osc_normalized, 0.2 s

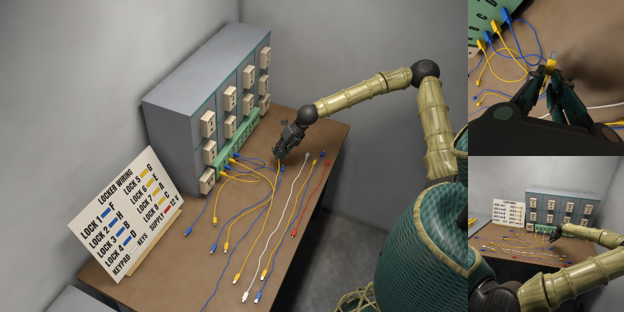R 722 -307 98, 35 30 -89, -57 -68 -45, 14. Base. Camera 295 818 1265, 36 -61 -71, -86 -51 0

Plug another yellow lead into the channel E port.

[0.077, 0.003, 0.009, 0.118, -0.092, 0.161, 1.00, 0.000, 0.000, 0.000]
